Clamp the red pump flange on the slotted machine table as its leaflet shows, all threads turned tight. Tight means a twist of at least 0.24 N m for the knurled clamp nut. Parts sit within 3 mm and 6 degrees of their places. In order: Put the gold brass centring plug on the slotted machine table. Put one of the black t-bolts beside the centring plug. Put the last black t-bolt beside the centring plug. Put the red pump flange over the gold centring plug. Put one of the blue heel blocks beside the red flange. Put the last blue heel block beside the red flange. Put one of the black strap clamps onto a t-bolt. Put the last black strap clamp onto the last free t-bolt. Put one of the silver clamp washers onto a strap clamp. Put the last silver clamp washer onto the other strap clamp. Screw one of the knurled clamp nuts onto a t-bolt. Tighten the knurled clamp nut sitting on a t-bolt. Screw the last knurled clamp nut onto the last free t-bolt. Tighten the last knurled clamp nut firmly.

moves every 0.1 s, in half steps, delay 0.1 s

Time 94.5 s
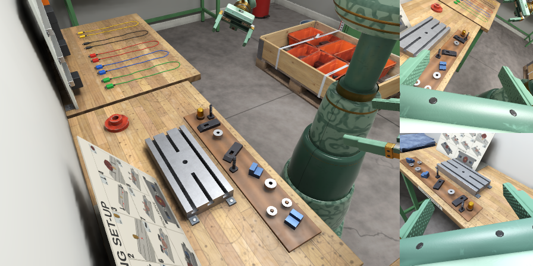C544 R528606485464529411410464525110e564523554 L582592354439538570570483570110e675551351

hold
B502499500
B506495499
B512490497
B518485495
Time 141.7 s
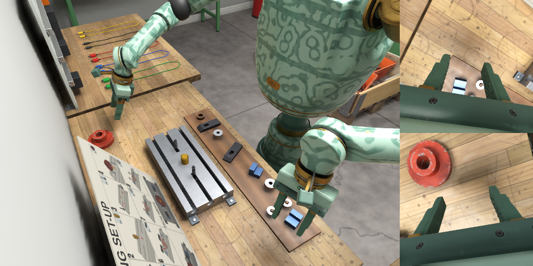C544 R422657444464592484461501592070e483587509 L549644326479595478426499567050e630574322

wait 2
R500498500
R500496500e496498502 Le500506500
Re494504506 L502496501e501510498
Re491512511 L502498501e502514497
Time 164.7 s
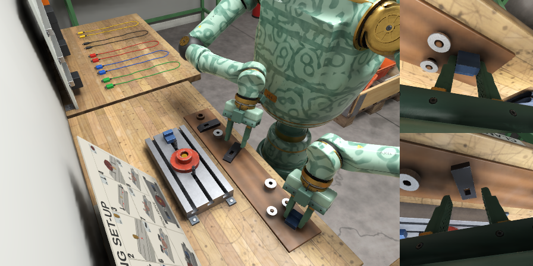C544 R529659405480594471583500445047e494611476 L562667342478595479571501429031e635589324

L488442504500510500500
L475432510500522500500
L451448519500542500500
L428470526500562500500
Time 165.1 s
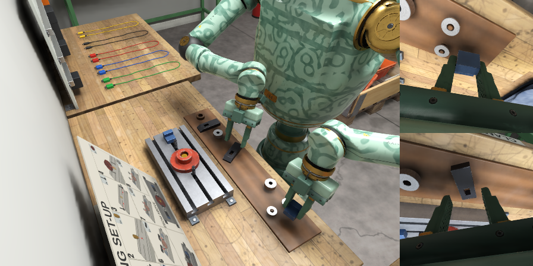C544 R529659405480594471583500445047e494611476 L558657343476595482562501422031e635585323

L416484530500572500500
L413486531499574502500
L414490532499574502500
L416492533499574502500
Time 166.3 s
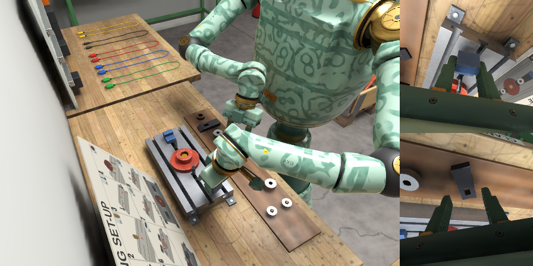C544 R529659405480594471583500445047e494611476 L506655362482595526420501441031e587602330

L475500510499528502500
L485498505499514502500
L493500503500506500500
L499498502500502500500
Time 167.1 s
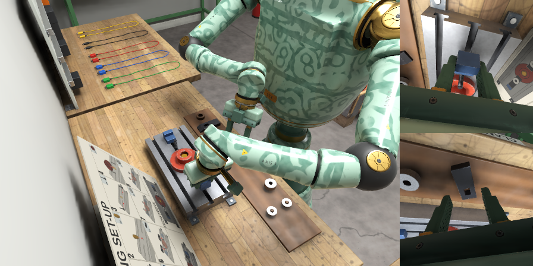C544 R529659405480594471583500445047e494611476 L502655364485595528412500453031e581602333

L501520503
L502520501
L502516501
L500512500
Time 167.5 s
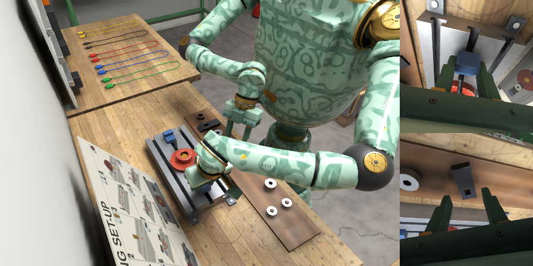C544 R529659405480594471583500445047e494611476 L502659364485595528412500453031e582604334

L500508500
L502502501
hold
hold
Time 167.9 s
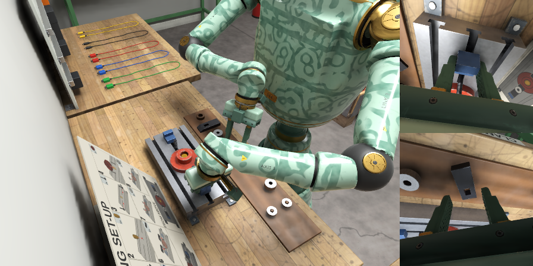C544 R529659405480594471583500445047e494611476 L502661364485595528412500452031e582605334

L502502501500502500511
hold
hold
hold
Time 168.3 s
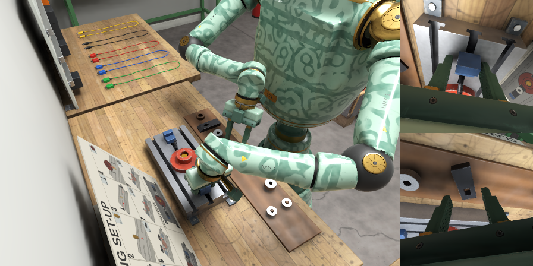C544 R529659405480594471583500445047e494611476 L502661364485595528412500453042e582605334

L500496500
L500484500
L502466501
L504444500497504501500
L509430496494510501503
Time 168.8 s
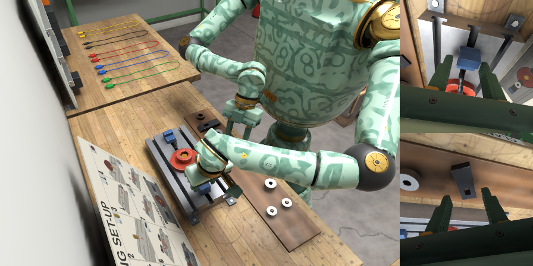C544 R529659405480594471583500445047e494611476 L503655364485595527411499454042e582602332

L525436490487528506500
L538454484479546511500
L548470480473556514500
L550480479470560514500
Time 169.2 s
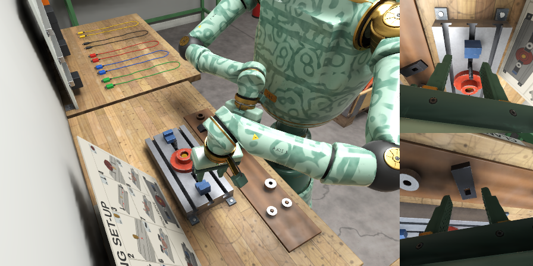C544 R529659405480594471583500445047e494611476 L510644361485597518402488481045e587597327

L553486479471562513500
L551490478470562510503
L551494478470562507500
L551498478470562507500
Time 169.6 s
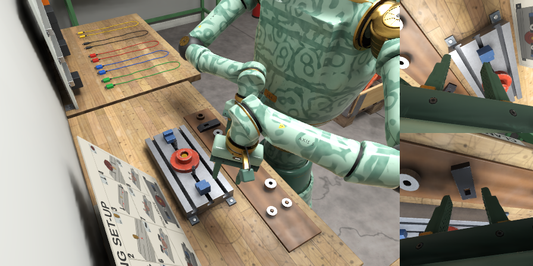C544 R529659405480594471583500445047e494611477 L520642356481598504406481529048e597595324

L550500479469562504500
L550502479467562503500
L550506479468560502500
L548508480469554500500
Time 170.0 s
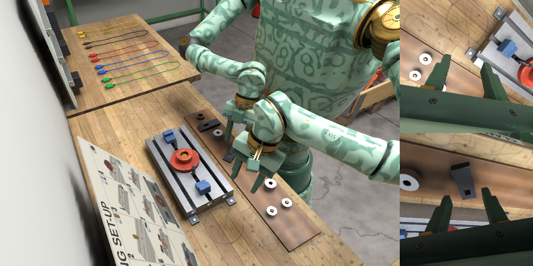C544 R529659405480594471583500445047e494611476 L531643352477597491429489570048e607593322

L536506484477542500500
L522502490484530499500
L512500496491516499500
hold
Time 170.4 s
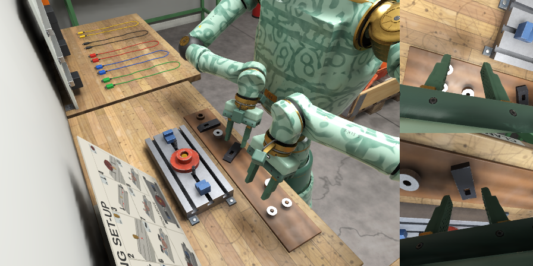C544 R529659405480594471583500445047e494611477 L536643349474595485447499585048e613592321

hold
hold
R498510499
R498520496
R498530496
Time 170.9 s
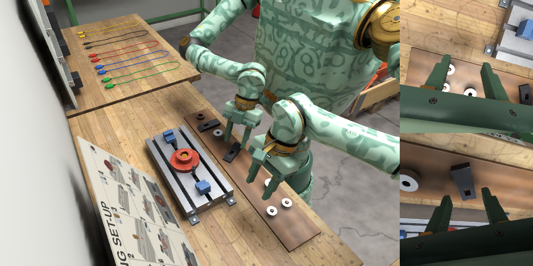C544 R528661404480594471583500444047e494612477 L536643349474595484448500585048e613592321

R498534496498500499497
R497532498
R498522499
R500512500
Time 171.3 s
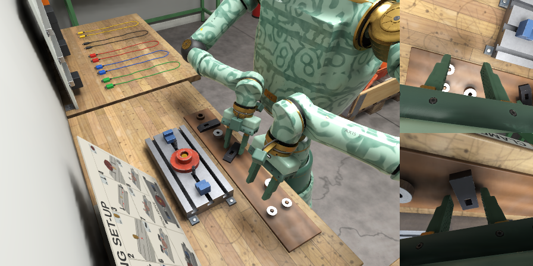C544 R528667403481594470583500444044e496615478 L536643349474595484448500585048e613592321

R500504500500500500460
R500500500500500500460
R500498500500500500490
R500498500500500500490
R500496500500500500490
R500480500
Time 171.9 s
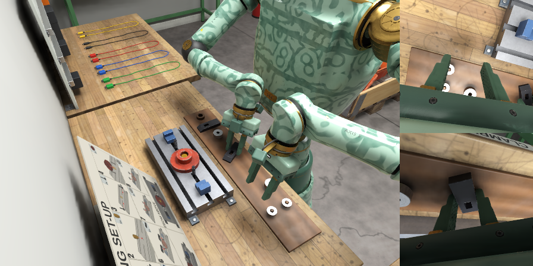C544 R528668403481594470583499444030e496615478 L536643349474595484448500585048e613592321

R500462500
R502440501
R502426501
R496416500502494501500
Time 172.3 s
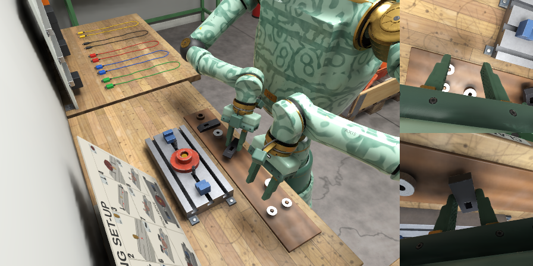C544 R528661403481594470583499444030e494613477 L536643349474595484448500585048e613592321

R482418498502488501500
R453436499500470500500
R422456501500450500500
R399474503500436500500
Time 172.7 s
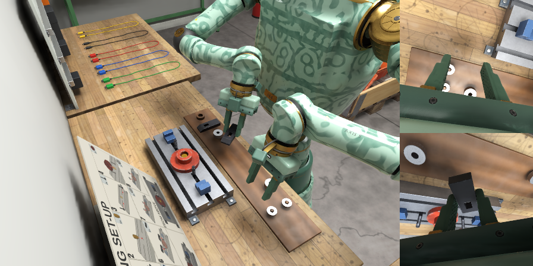C544 R522645403486594468591500458030e486603481 L536643349474595484448500585048e613592321

R395484503497432501500
R395494503497432501500
R395500503499432502500
R396506504499432502500
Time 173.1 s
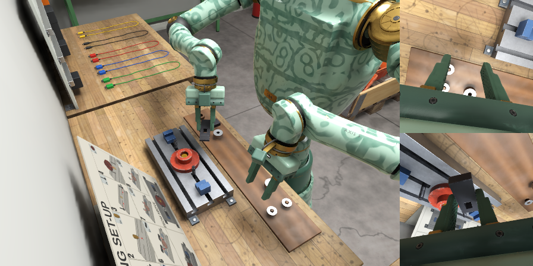C544 R503642404500594465600499499030e483600492 L536643349474595484448500585048e613592321

R405510505499436502500
R427508504499450502500
R450506502499464502500
R473506502500480504500
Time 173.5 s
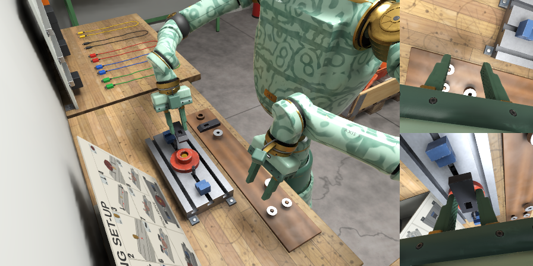C544 R483644404515593468591499541030e482599494 L536643349474595484448500585048e613592321

R490508501
hold
R502500501500500500500
hold
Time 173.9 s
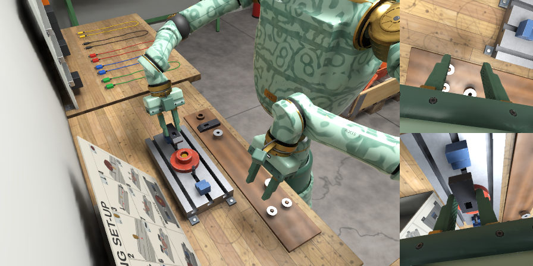C544 R479646404517594469587501549030e482599493 L536643349474595484448500585048e613592321

hold
R502506501
R502514501498500499500
R502518501
R502516501
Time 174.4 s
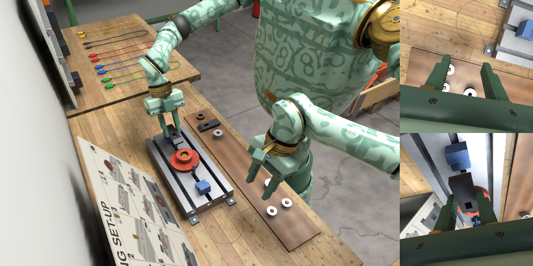C544 R480648404517593469587501549030e483600493 L536643349474595484448500585048e613592321

R503520499
R502526501
R500528500
R499524502
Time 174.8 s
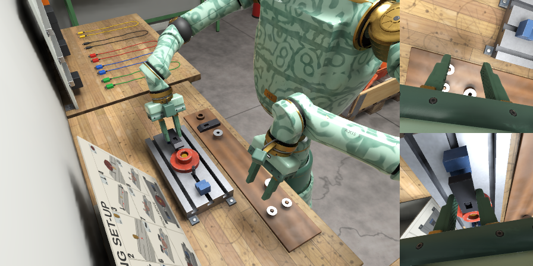C544 R480653404517593469587500549030e484602493 L536643349474595484448500585048e613592321

R502514501
R502504501
hold
hold
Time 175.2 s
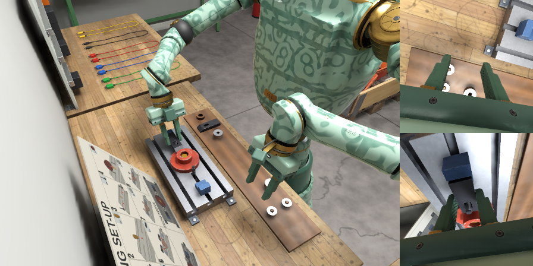C544 R480656404517593468587501549030e485604492 L536643349474595484448500585048e613592321

R502500501500500500511 L496500514505488503500
R502498501 L491498530508472505500
R500486500 L486498550514454508500
R498468503500500500503 L482496564516440512500
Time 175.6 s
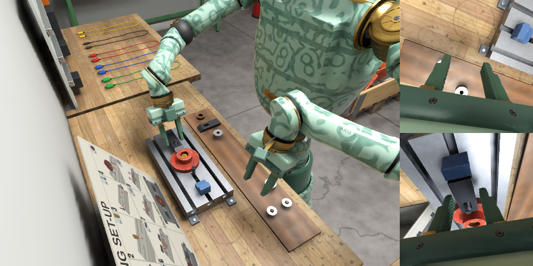C544 R480656404517593469587500549041e485604492 L535643353474595485437495577048e611593322

R497448517501494506500 L480496574518434513500
R494438536503484511505 L479496576519430514500
R490450565505468519500 L479498576520430513500
R485468589506454528504 L479500576520430513500
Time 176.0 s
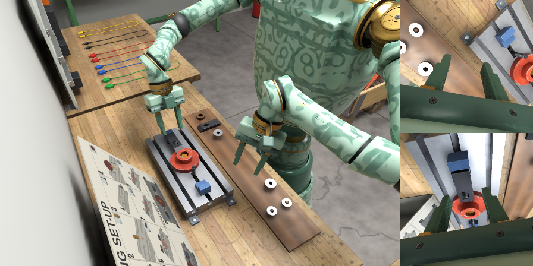C544 R478644411513595472581506559049e481597498 L530643370472595485408478532048e595600326

R482480604506448532500 L479502576520430513500
R481482606508446533503 L479504576520430513500e431522539
R481486606509444531500e510488586 L479506576522430514500e433522543
R481490606512444531503 L480506574522430514500e435518544
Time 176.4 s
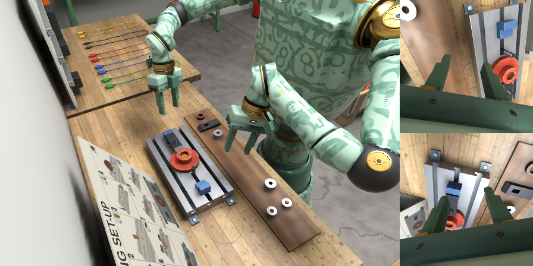C544 R474641433499598479550519584056e481594516 L526644386471595485407469481048e580604334

R480496608514446530500 L478508573522430514500e435514547
R480500608516446531500 L478510573522430514500e440512552
R481506606517444529500 L479512576522430514500e442512556
R482508604519446526500 L480512574522430514500e447512559
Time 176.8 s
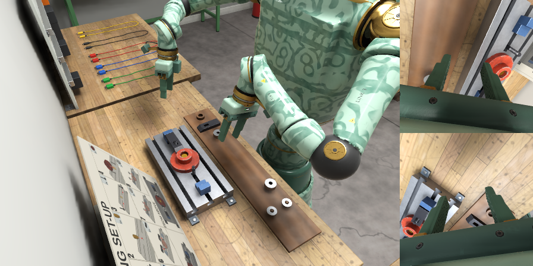C544 R470641455485598486509516598059e486591535 L521646401470594484432468434048e567607345

R483510600520450524500 L480514574522430514500e453514560
R483508588519454523500 L480518574522430514500e458516564
R488506565513466517500 L480520574522432514500e464518565
R493504542509478512500 L480520574524432515500e472522568
